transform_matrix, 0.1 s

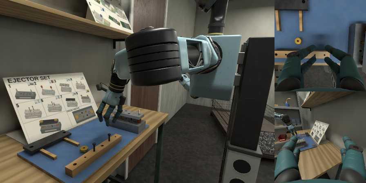R 473 -320 1157, 46 89 -7, 89 -46 2, 112, tips 19 -66 131, 19 66 131, -19 66 131, -19 -66 131. L 391 290 977, 28 0 -96, 0 -100 0, 22, tips 19 19 131, 19 -19 131, -19 -19 131, -19 19 131. Base. Camera 5 774 1226, 46 -87 -20, -88 -47 4
right matrix: 0.010 0.889 0.458 0.473 0.073 -0.457 0.886 -0.320 0.997 0.025 -0.070 1.157; gripper: 0.112; thumb: 0.019 -0.066 0.131; index: 0.019 0.066 0.131; middle: -0.019 0.066 0.131; ring: -0.019 -0.066 0.131
left matrix: 0.960 0.001 0.279 0.391 0.003 -1.000 -0.004 0.290 0.279 0.005 -0.960 0.977; gripper: 0.022; thumb: 0.019 0.019 0.131; index: 0.019 -0.019 0.131; middle: -0.019 -0.019 0.131; ring: -0.019 0.019 0.131
base: 0.000 0.000 0.000

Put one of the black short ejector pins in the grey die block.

right matrix: 0.010 0.889 0.459 0.473 0.074 -0.458 0.886 -0.320 0.997 0.025 -0.070 1.157
left matrix: 0.950 0.149 0.276 0.385 0.145 -0.989 0.037 0.359 0.278 0.005 -0.960 0.969
